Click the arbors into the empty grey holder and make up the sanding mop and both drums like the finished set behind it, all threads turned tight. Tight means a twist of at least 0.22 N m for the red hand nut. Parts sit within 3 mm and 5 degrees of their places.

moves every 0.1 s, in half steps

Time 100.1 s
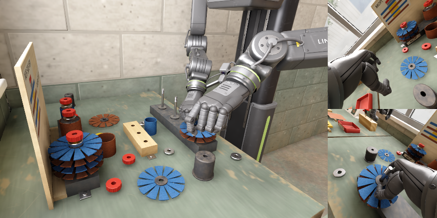C523 R529575390525595480437500422016t514519591i514558592m505537556r491535549l482534545e539523492 L521551340486599491583517553030t512490591i513431592m505464562r492466555l482467550e620496355

R500486503t500501499i500498499
R497472505t499500500i500499500
R479460513500508500500t500499500i500501500
R455458525500516500500t500498500i500502500
R426470539503528500500t500493500i499508500m500500503r500500502l500500501
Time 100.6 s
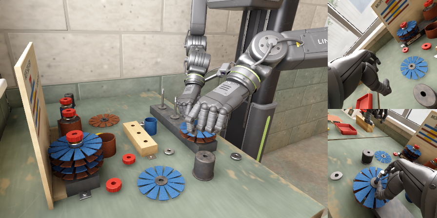C523 R526570391524595480435500424016t513519591i514558592m505537556r491535549l482534545e539523494 L521552340486599491583517553030t512490591i513431592m505464562r492466555l482467550e620496354

R401484553503534500500t499492500i499510500m500500504l500499503
R387496559503540500500m500500505l500499503e483500530
R382498561501540502500r500500502l500499503e460498534
R382498561501542502500e442496534
R379498561501542502500m500500501r500500502e438492532
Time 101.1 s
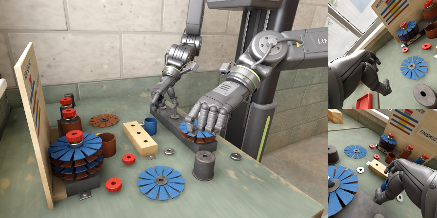C523 R504567402518595476417502444029t513510591i513569592m505537561r491535552l482533549e532523501 L521551340486599491583517553030t512490591i513431592m505464562r492466555l482467550e620496354

R380498560501542502500l501500501e451492523
R382498561501542502500r500500501
R383498560501540502500r500500501
R383498560503540500500
R382496561504542502500r500499501
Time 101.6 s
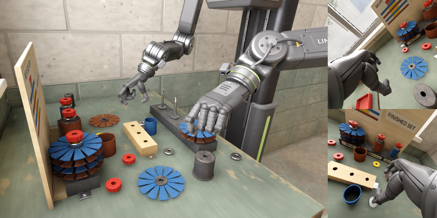C523 R474567417509596472403502475030t513510591i513569592m505537562r492535554l482533550e524522504 L521552340486599491583517553030t512490591i513431592m505464562r492466555l482467550e620496354

R382498561504542502500
R383498560501542502500e465494490
R383498560501542502500
R382496561501542502500r500500501
R382496561503540503500
